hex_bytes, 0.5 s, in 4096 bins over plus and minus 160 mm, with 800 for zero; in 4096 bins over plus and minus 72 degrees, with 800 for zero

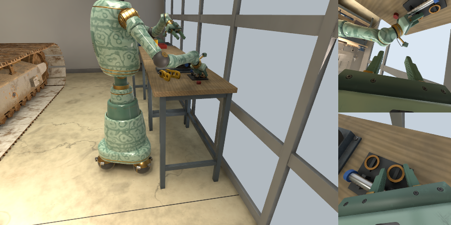R 263 398 1476, 49 70 51, 72 1 -70, 43. L 86 145 1528, 55 56 -62, 74 3 67, 53. Base. Camera 1281, 1 44 90, 100 -2 0

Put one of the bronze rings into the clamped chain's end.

88D9123CA85D7D299BB2B90EA70AA873D87D76C845800800800
